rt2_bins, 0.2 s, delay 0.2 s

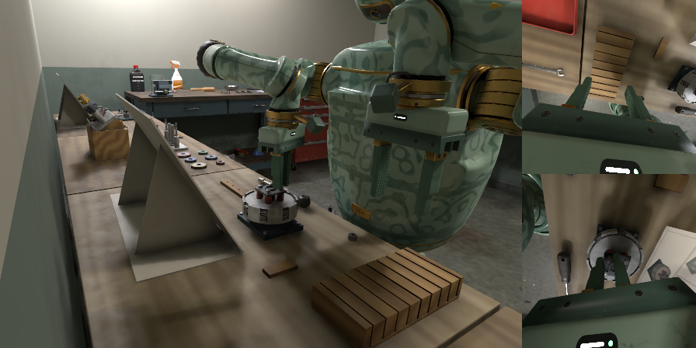R 372 -41 104, 0 1 -100, 91 41 1, 17. L 385 255 178, 1 0 -100, 0 -100 0, 60. Base. Camera 764 516 342, -50 -81 -31, -86 52 2

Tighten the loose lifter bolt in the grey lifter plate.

0 128 128 127 128 128 218 216 128 128 128 128 128 128 116 128 128 128
